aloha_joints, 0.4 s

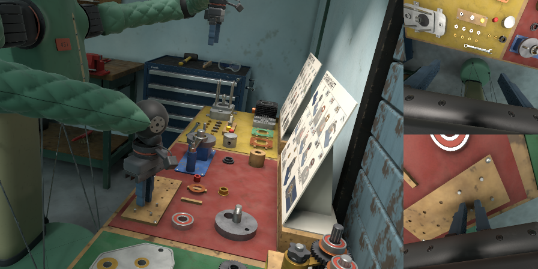R joints 100 75 -117 120 -97 73 -115, 611 -438 23, 0 0 -100, -32 -95 0, 16. L joints 108 54 -87 119 -73 100 -113, 635 224 362, 0 0 -100, 0 -100 0, 110. Torso joints 686. Base. Camera 847 -1135 475, -15 93 -35, 97 20 11
[1.878, 0.950, -1.518, 2.083, -1.269, 1.743, -1.976, 1.00, 1.740, 1.300, -2.048, 2.099, -1.697, 1.275, -2.005, 0.14, 0.686, 0.000, 0.000, 0.000]

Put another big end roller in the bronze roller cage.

[1.879, 0.950, -1.518, 2.083, -1.269, 1.743, -1.976, 1.00, 1.739, 1.299, -2.047, 2.098, -1.695, 1.276, -2.005, 0.00, 0.686, 0.000, 0.000, 0.000]
